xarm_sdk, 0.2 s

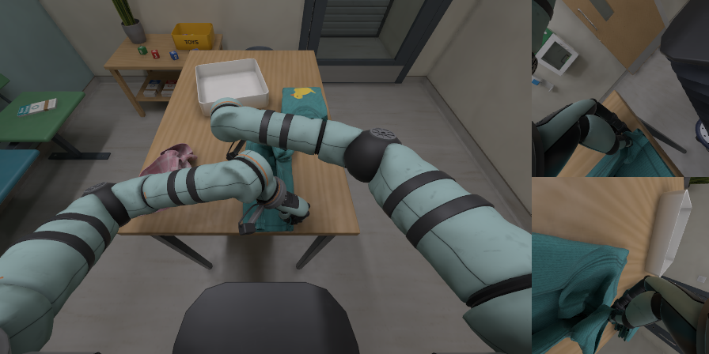R 568 -27 875, -1 -79 -62, 91 25 -32, 0, tips 13 33 105, 18 42 105, 3 39 106. L 329 -62 852, 0 1 -100, 0 100 1, 0, tips 12 -31 105, 18 -42 105, 3 -38 105. Base. Head 0 48. Camera 156 1 1318, 54 0 -84, 0 -100 0
right.set_servo_cartesian([568.5, -27.0, 875.1, -152.3, 45.8, 125.9])
right.set_gripper_position(0)
right.move_thumb(13.2, 33.3, 105.1)
right.move_index(18.1, 41.9, 105.4)
right.move_middle(3.1, 39.1, 106.1)
left.set_servo_cartesian([328.5, -61.6, 851.5, 179.7, 0.1, 179.8])
left.set_gripper_position(0)
left.move_thumb(12.3, -31.3, 104.7)
left.move_index(17.9, -41.6, 105.1)
left.move_middle(3.0, -38.3, 105.4)
base.move(0.0, 0.0, 0.0)
head.move(0.1, 47.9)

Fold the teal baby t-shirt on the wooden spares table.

right.set_servo_cartesian([569.0, -17.0, 868.2, -153.0, 45.0, 125.9])
right.move_thumb(18.3, 70.3, 82.8)
right.move_index(14.7, 17.3, 90.5)
right.move_middle(5.0, 25.7, 97.8)
left.set_servo_cartesian([327.5, -59.0, 848.2, 179.6, 0.0, 179.8])
left.move_thumb(17.3, -67.3, 83.9)
left.move_index(15.0, -19.4, 92.0)
left.move_middle(4.9, -26.1, 97.1)
